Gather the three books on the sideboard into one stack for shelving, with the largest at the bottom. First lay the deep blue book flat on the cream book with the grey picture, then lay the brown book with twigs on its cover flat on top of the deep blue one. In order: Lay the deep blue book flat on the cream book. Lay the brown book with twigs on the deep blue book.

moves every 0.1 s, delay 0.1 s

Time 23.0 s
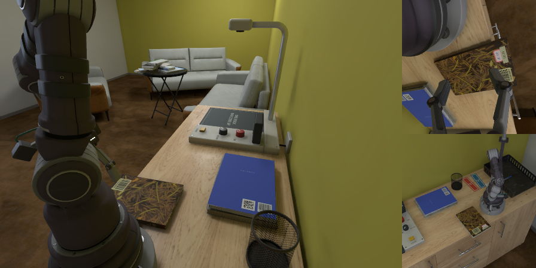C528 R447569340522597501409521536060e462493315

R493514509496498493500e433512491
R493515510496498493500e445517502
R492516511495498493500
R489521517494498489500
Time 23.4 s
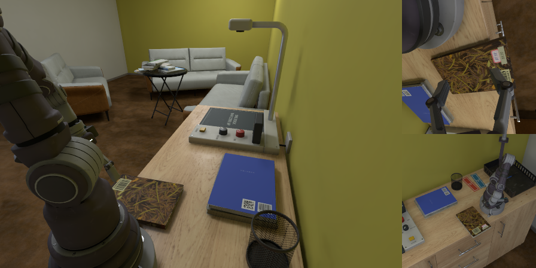C528 R445572343530595499410528533061e440495309

R486529524492498485500
R484537529490498482500e453557542
R483541531488498481500e465565547
R484538529489498482500e481564546
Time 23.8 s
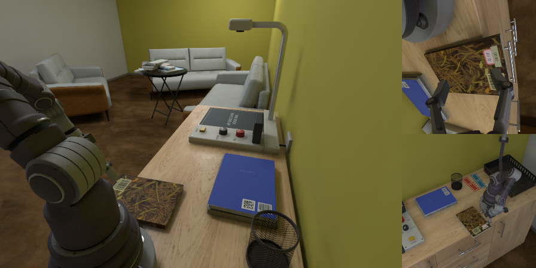C528 R440581350544589492415545529061e424507319

R487533525491498484500
R491522517495499490500
R494512510
R497504504500500499500
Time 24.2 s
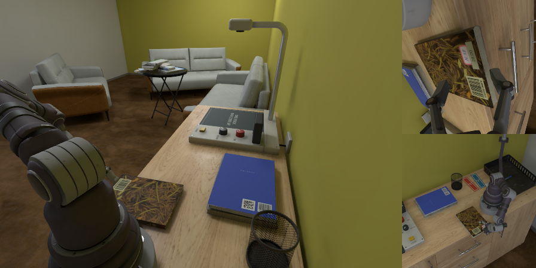C528 R436592358561577483426564521061e420527333

hold
hold
hold
R503505501499498494500
R506511501497497489500
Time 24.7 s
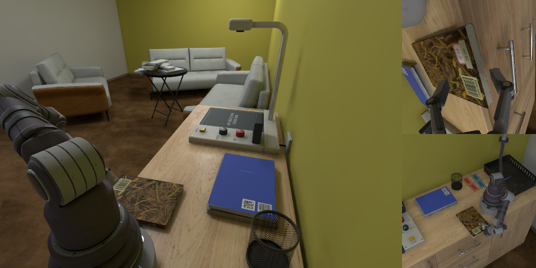C528 R435593359562577483426564521061e420528334

R513518499497497489500
R517520496498498493500
R514515497
R508508498500500499500
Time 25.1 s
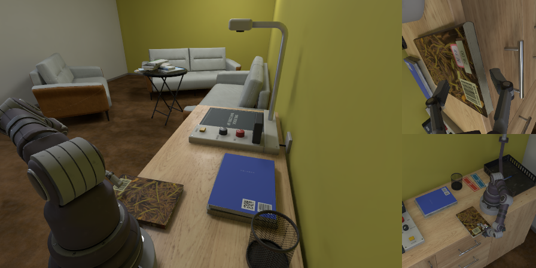C528 R439598359570569482433572517061e420535335

hold
R501500500500500500460
R500500500500500500460
R500500500500500500460
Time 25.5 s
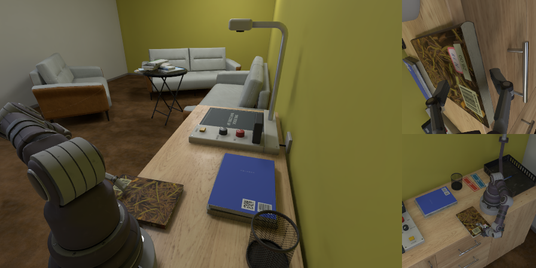C528 R441600358571568482434573517061e419536335

hold
R500500500500500500460
R500500500500500500460
R500500500500500500460
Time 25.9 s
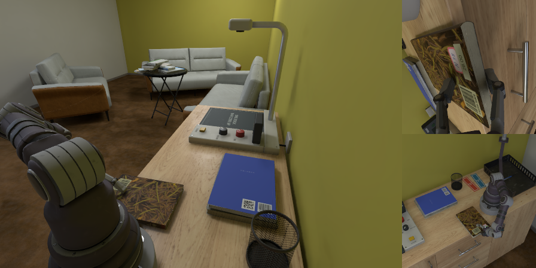C528 R441600358571568482434573517043e419536335

R500500500500500500490
R500499500500500501490
R499494500500500501490
R498487501
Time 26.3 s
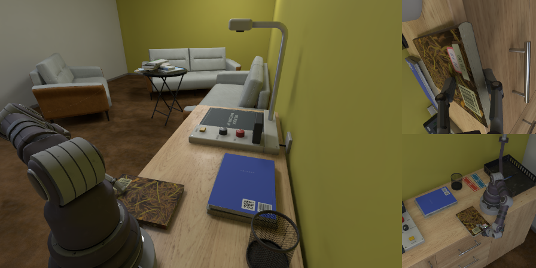C528 R441600358572567482435574516041e419537335

R498481501
R499478501500500502490
R501475500500500501490
R502473499500500501465
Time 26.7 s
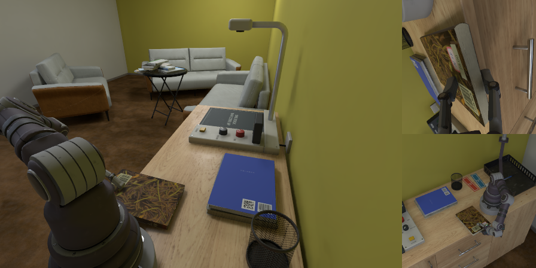C528 R441594358572567482435575516035e419533334

R505471499
R507469498500500501500
R511466497500500500500
R515463496
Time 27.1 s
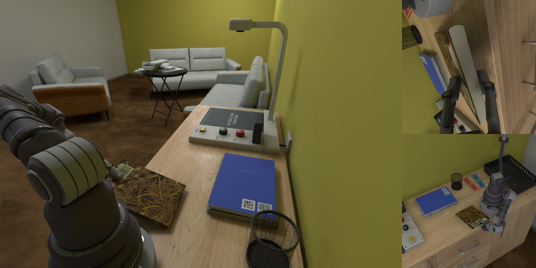C528 R442585358573566482436575516026e419526331

R518460496
R519459495500500500500
R514460496
R508464498
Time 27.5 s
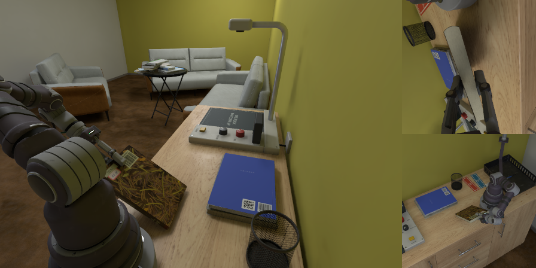C528 R448572357573565482437576516016e419519326

R504474499
R501485500
hold
R500498500
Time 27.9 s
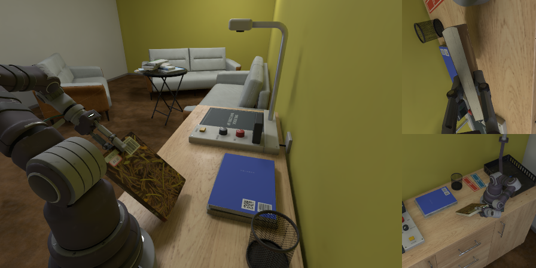C528 R450562356573566482436575516015e420514323

hold
hold
R512493501500496502500
R525485503501491505500
R538476504501486508500
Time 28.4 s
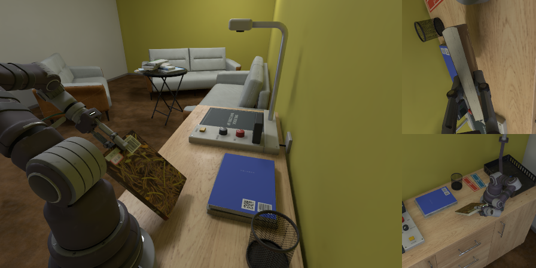C528 R452561356572567483434574515015e420514322

R546471504501482510500e492507488
R550468505501480512500
R552468505501479512500
R552470504500479510500
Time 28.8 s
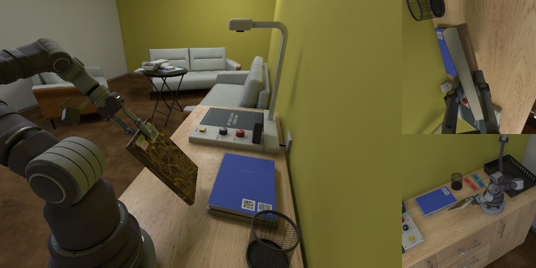C528 R467552358564577498423564501016e418515318

R552474503499478508500
R550479502499477505500
R549484501499477503500
R547490501500477501500
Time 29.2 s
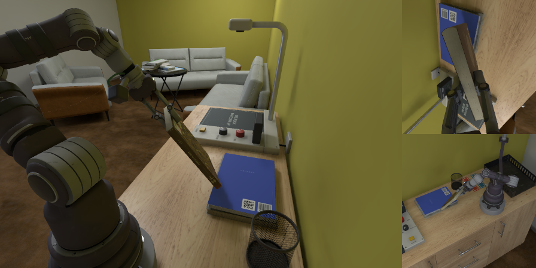C528 R484544359554583513419555480016e424510323

R544495500500476499500e531479508
R541500499501476497500e531478500
R538504498502476495500e532477494
R537508498503477494500e535477489
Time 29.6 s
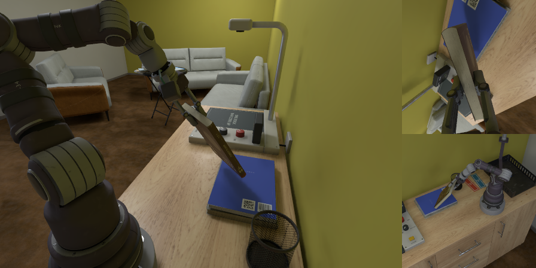C528 R498543359548583528427555459015e434503327

R535509497503477494500e543474478
R534511497504477494500e552474466
R532513497505477494500e561478454
R531513497506477493500e568488447
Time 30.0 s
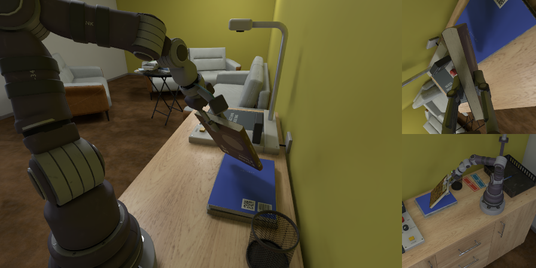C528 R510547358543579544444561444015e447495321

R530514497507477494500e568501449
R530514497507477494500e564511458
R530516497507477495500e558520468
R530517497507478496500e552525476
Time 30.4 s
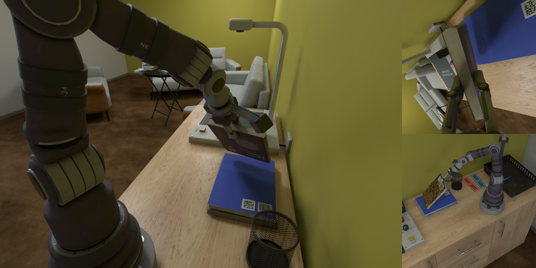C528 R520551357533573560464569437015e469493304

R527515497507480496500
R520511497505486497500
hold
hold
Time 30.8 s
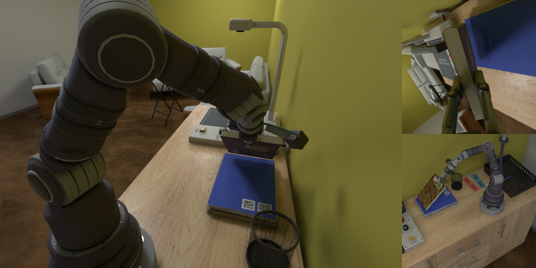C528 R528556357522568570480574435015e485501297

hold
hold
R499507500502499500500
R499515500501499501536
R499515500
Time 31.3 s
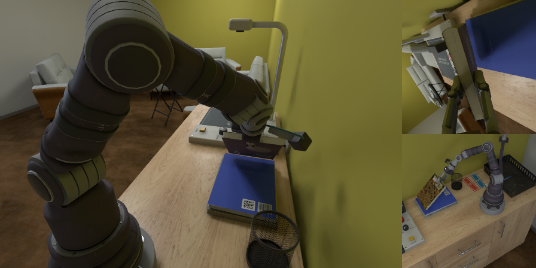C528 R528557356521567571481574435015e486502297

hold
hold
hold
hold
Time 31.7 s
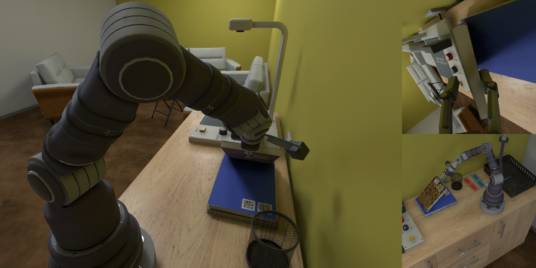C528 R528561356520567571481574436037e488504296

hold
hold
R499501499
R498507495500501499500
R497515489500502498500
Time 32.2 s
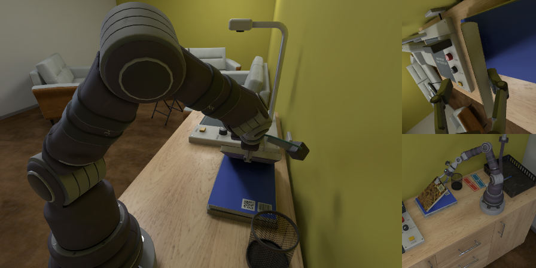C528 R528561356520567571481574436052e488504296

R495525483499504497500
R494533479498505496500
R494540479497505496500e509511495
R494543481496506496500
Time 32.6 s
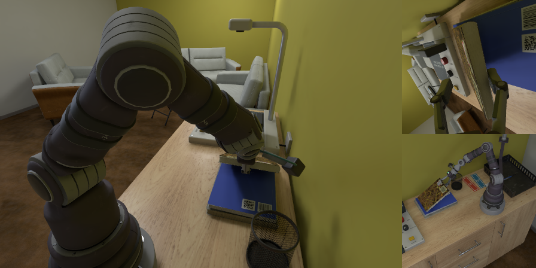C528 R527568352525567570481574436052e489505294

R495541485496505496500
R495535488496505496500
R495523486
R495511483
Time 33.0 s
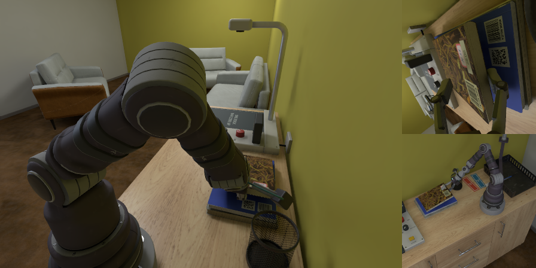C528 R525582346532568566480573434052e494511293

R496499483e493493497
R496489486
R496477490499500500500e482475510
R496466494498501501514
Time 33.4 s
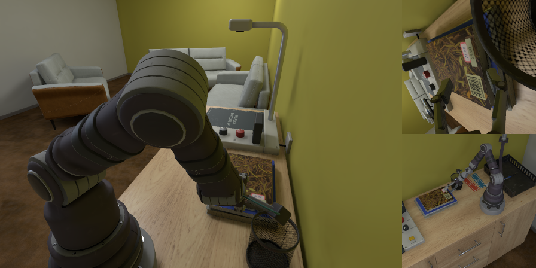C528 R524583341534568565480572434052e493511291

R492455498496503502500
R487449500494506502524
R484451502493508503500
R484458503493508503500
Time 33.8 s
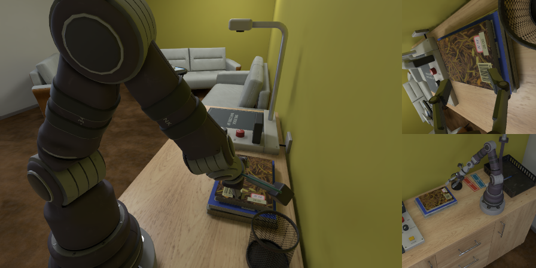C528 R521570339535571561477569432058e480498297

R488473502
hold
hold
R500499501500500500500
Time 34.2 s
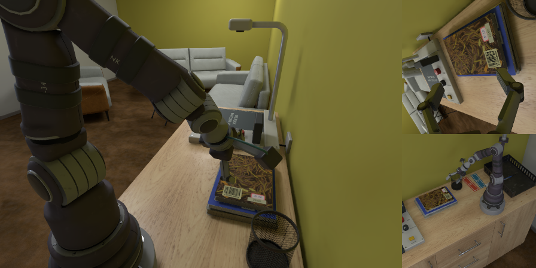C528 R517559340537576554471564429076e466492305

hold
hold
hold
hold
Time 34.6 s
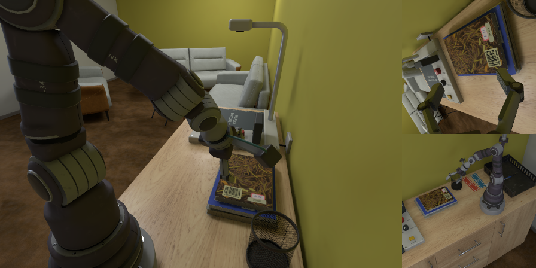C528 R517559340537576554471564429076e465492305

hold
hold
hold
hold
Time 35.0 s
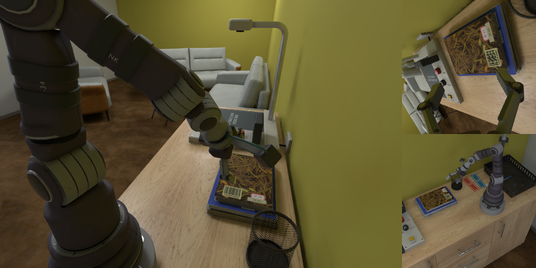C528 R517559340537576554471564429076e465492305

done
